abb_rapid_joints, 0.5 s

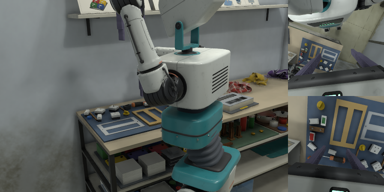R joints 87 58 -83 82 -91 94 -129, 509 -388 120, -1 1 -100, 45 89 0, 88. L joints 163 8 -113 70 -21 109 -122, 303 37 518, 0 0 -100, 0 100 0, 128. Torso joints 392. Base. Camera -398 989 634, 54 -78 -31, -83 -56 -4
T_ROB_R: MoveAbsJ [87.0,58.2,-83.3,82.4,-91.4,94.3,-128.9], vmax, fine, tool0;
T_ROB_R: g_MoveTo 88.0;
T_ROB_L: MoveAbsJ [162.6,8.4,-113.5,69.9,-20.7,109.4,-121.9], vmax, fine, tool0;
T_ROB_L: g_MoveTo 128.0;
Set_torso [391.6];
Set_base [0.0,0.0,0.0];

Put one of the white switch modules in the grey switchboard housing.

T_ROB_R: MoveAbsJ [83.4,53.6,-84.3,68.0,-93.8,88.9,-129.6], vmax, fine, tool0;
T_ROB_R: g_MoveTo 54.3;
